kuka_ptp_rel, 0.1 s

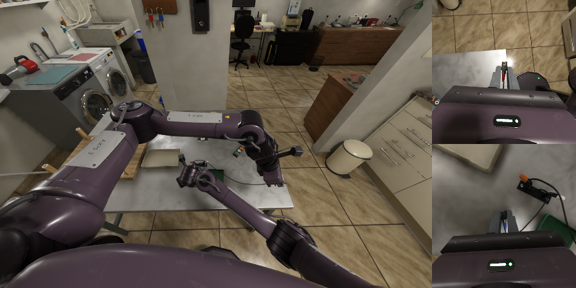R joints 29 -9 -65 71 -17 -66 -140, 453 216 18, 40 25 -88, 68 -72 10, 12. L joints 84 12 -91 97 -56 -3 -95, 419 -164 195, 2 -54 -84, -100 -5 1, 12. Torso joints 795. Base. Head 12 49. Camera 132 16 683, 64 13 -75, 20 -98 0

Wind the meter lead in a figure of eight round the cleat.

R: GRIP(0.0)
L: PTP_REL {A1 0.56, A2 0.28, A3 1.12, A4 2.38, A5 -0.72, A6 0.96, A7 0.61}
L: GRIP(0.4)
